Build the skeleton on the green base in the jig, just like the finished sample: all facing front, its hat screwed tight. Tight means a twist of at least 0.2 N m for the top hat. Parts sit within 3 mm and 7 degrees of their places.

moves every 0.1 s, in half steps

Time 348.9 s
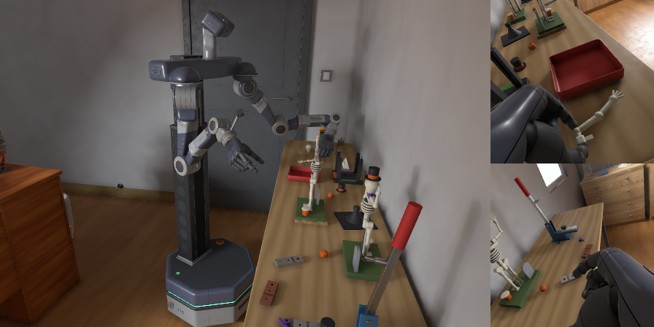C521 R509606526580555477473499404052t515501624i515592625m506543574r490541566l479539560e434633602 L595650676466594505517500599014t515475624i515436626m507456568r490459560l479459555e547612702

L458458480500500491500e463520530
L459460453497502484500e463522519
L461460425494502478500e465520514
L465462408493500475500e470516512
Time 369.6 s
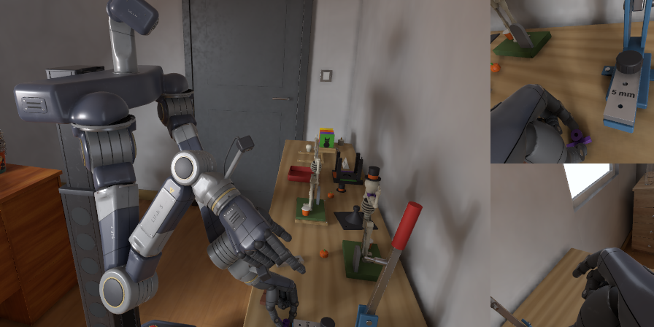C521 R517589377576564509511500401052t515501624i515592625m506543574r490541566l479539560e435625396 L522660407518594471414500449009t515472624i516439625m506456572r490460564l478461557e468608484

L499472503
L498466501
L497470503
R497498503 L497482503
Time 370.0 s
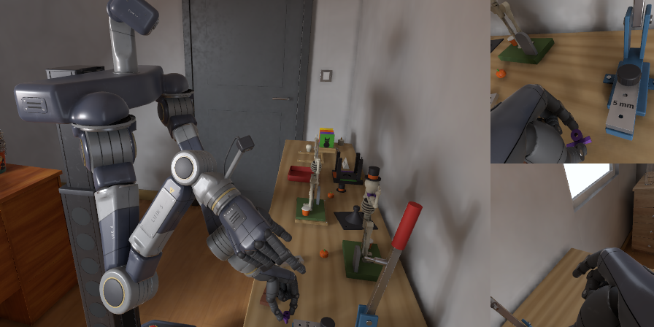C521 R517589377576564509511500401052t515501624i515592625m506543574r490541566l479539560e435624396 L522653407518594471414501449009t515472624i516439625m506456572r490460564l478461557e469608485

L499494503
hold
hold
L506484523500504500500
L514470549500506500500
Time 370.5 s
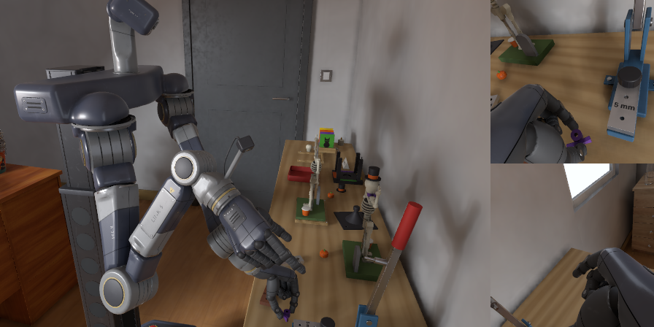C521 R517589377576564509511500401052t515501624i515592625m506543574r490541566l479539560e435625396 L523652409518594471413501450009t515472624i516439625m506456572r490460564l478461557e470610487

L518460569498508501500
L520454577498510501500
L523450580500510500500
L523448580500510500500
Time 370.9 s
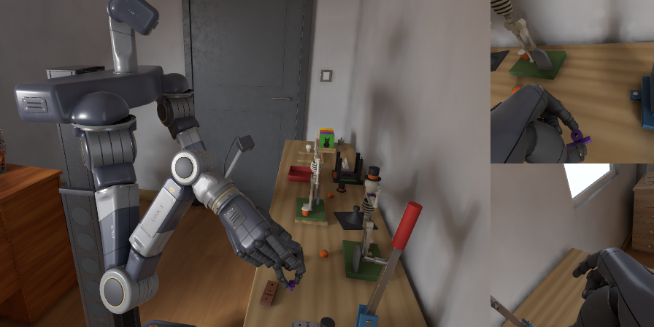C521 R517589377576564509512500401052t515501624i515592625m506543574r490541566l479539560e435625396 L527642425515594469410500456009t515472624i516439625m506456572r490460564l478461557e472618501

L523450580501510502500
L521450580501510502500
L522450582500510500500e507512545
L523450580500510500500
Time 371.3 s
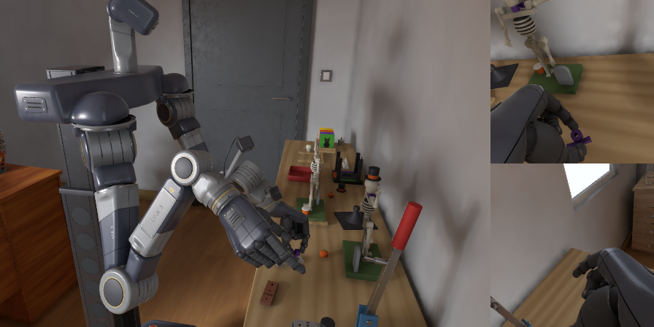C521 R517589377576564509511500401052t515501624i515592625m506543574r490541566l479539560e435625396 L533631443512594468407499463009t515472624i516439625m506456572r490460564l478461557e472622511

L523454573500508500500
L518460564500508500500
L513468551500506500500
L509476540501504502500
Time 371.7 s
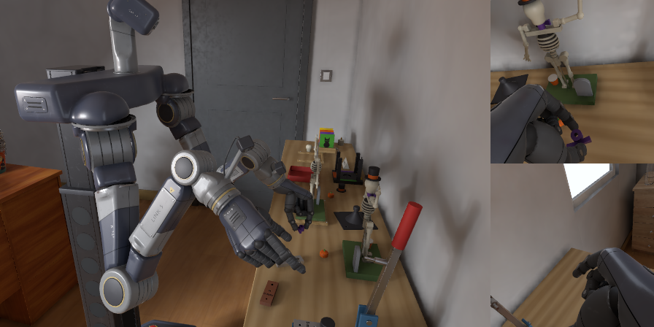C521 R517589377576564509511500401052t515501624i515592625m506543574r490541566l479539560e435625396 L537622457510594467405499469009t515472624i516439625m506456572r490460564l478461557e473623517

L506486522
hold
hold
hold
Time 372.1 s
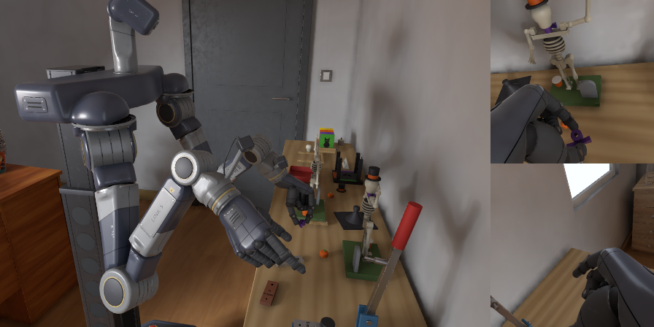C521 R517589377576564509511500401052t515501624i515592625m506543574r490541566l479539560e435625396 L538621459508594467405498470009t515472624i516439625m506456572r490460564l478461557e474623518

hold
hold
B499494498
B497486495
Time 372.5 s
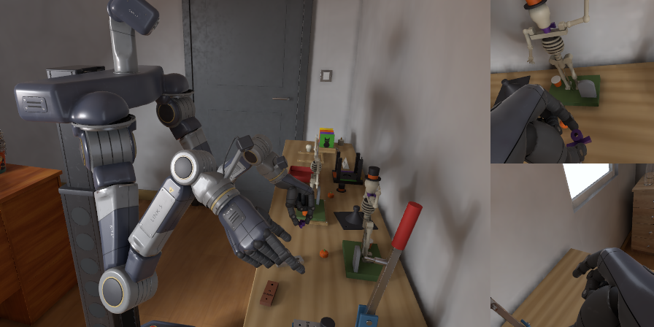C521 R517589376576564508511500401052t515501624i515592625m506543574r490541566l479539560e435625395 L537621458508594467405498470009t515472624i516439625m506456572r490460564l478461557e474623517

B497484494
hold
hold
hold
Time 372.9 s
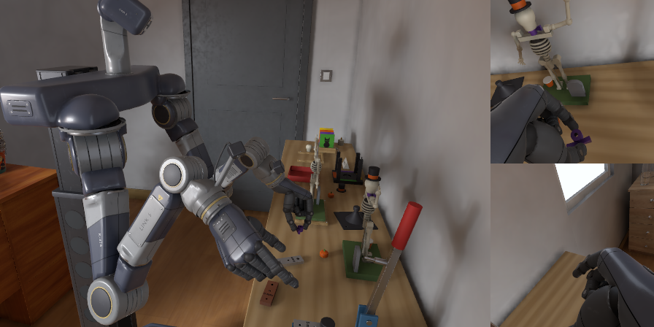C521 R514590370576564508510501401052t515501624i515592625m506543574r490541566l479539560e432625391 L535621452508594468404498471009t515472624i516439625m506456572r490460564l478461557e473623512

hold
hold
hold
hold
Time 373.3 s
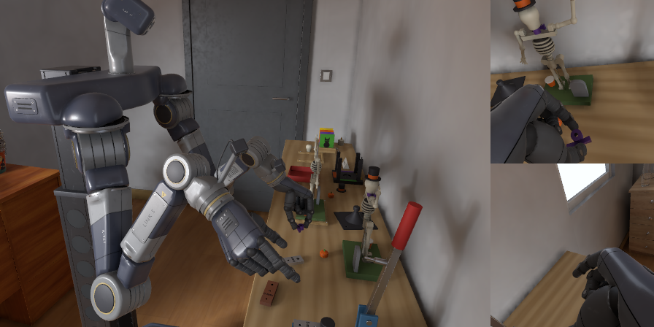C521 R514589371576564508510500401052t515501624i515592625m506543574r490541566l479539560e433625391 L536621453508594467404498471009t515472624i516439625m506456572r490460564l478461557e473623512

hold
hold
hold
L507488530500504500500
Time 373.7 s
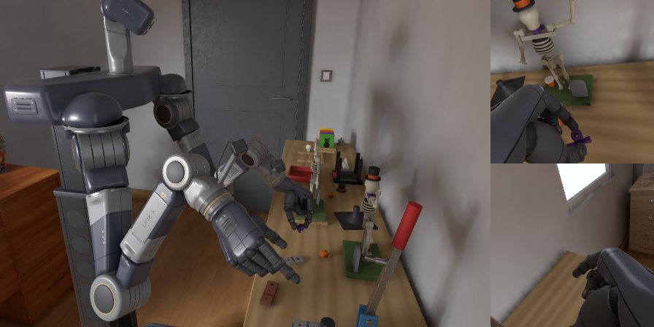C521 R514589371576564508510500401052t515501624i515592625m506543574r490541566l479539560e432625391 L536621453508594467404498472009t515472624i516439625m506456572r490460564l478461557e473623512

L515476557500508500500
L522468578498510501500
L526464589498510501500
L528462595500510500500
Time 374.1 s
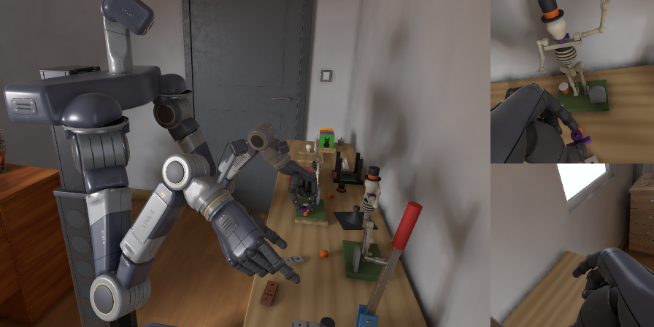C521 R514589371576564508510500401052t515501624i515592625m506543574r490541566l479539560e432625391 L541614471505594466402497479009t515472624i516439625m506456572r490460564l478461557e474623518

L528462595501512502500
L528462595499512503500
L528460595498512501500
L527462593500512500500
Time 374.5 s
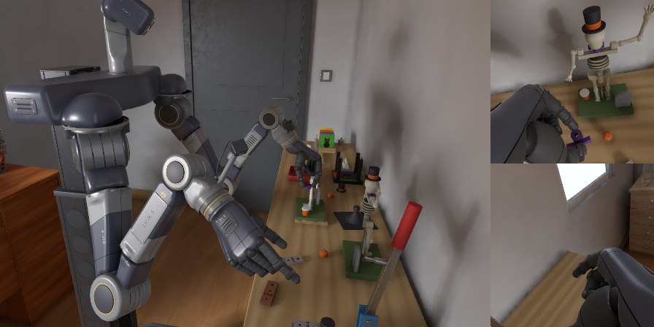C521 R514589371576564508510500401052t515501624i515592625m506543574r490541566l479539560e432625391 L548605492501594465401496488009t515472624i516439625m506456572r490460564l478461557e480620524

L527462593500512500500
L528462595500512500500
L527462593501512502500
L527462593501510502500
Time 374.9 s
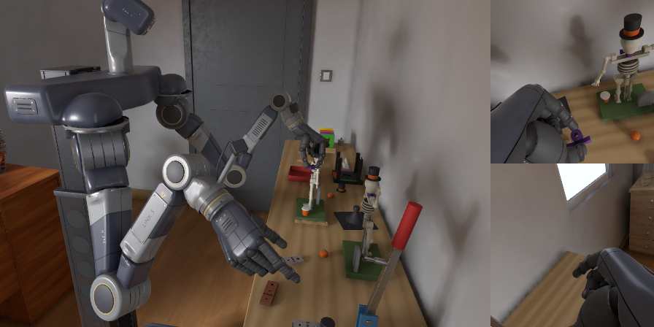C521 R514589371576564508510500401052t515501624i515592625m506543574r490541566l479539560e432625391 L554597512496594466400495497009t515472624i516439625m506456572r490460564l478461557e488614532

L527462593500510500500e534458550
L527460593498512501500
L527460593498512501500
L528462590500510500500
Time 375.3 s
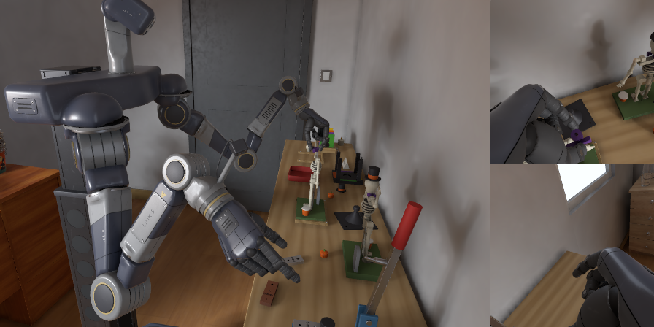C521 R514589371576564508510500401052t515501624i515592625m506543574r490541566l479539560e432625391 L561588533493594465400495506009t515472624i516439625m506456572r490460564l478461557e495604543

L526466585500510500500
L520470572500510500500
L516478559500506500500
L510498535502504499500
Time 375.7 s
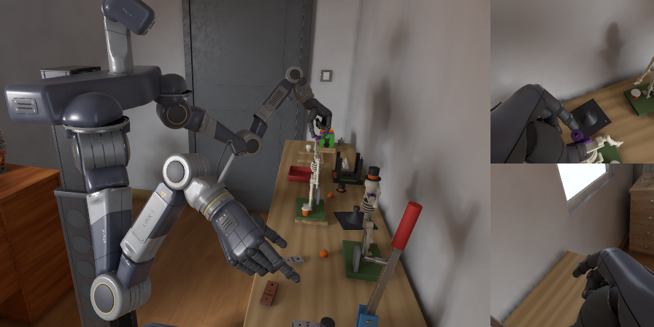C521 R514589371576564508510500401052t515501624i515592625m506543574r490541566l479539560e432625391 L566583548490593466401494513009t515472624i516439625m506456572r490460564l478461557e500593552

L503514516
L500514504
hold
hold
hold
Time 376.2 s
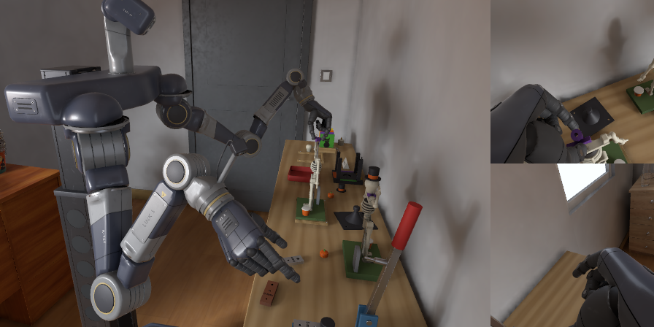C521 R514589371576564508510500401052t515501624i515592625m506543574r490541566l479539560e432625391 L566586549490594466401494513009t515472624i516439625m506456572r490460564l478461557e499594553

hold
hold
L496498495
hold
hold
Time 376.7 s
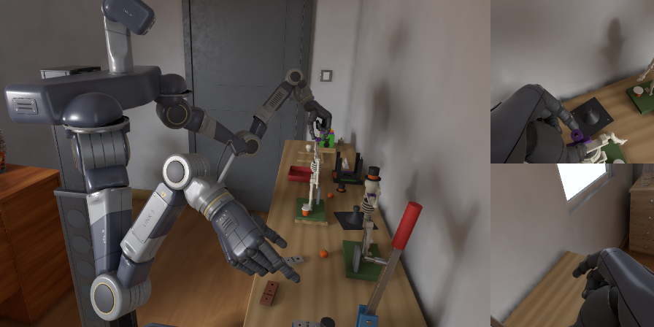C521 R514589371576564508510500401052t515501624i515592625m506543574r490541566l479539560e432625391 L566586548490594466401494513009t515472624i516439625m506456572r490460564l478461557e499594552

hold
L497500499
L497504499
L497506499
L497508499
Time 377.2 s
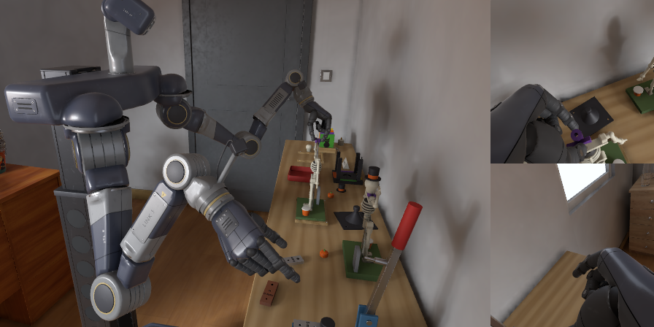C521 R514589371576564508510500401052t515501624i515592625m506543574r490541566l479539560e432625391 L566587548490594466401494513009t515472624i516439625m506456572r490460564l478461557e498594552

L497510499
L497510499
L497508499
hold
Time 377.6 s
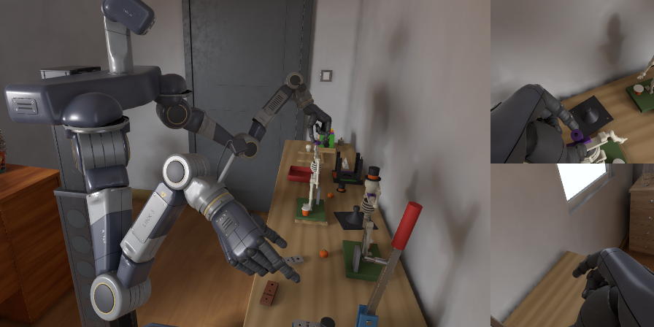C521 R514589371576564508510500401052t515501624i515592625m506543574r490541566l479539560e432625391 L566589548490594466401494513009t515472624i516439625m506456572r490460564l478461557e498596552

hold
hold
L496524500501500502500
L496546500
L498550501
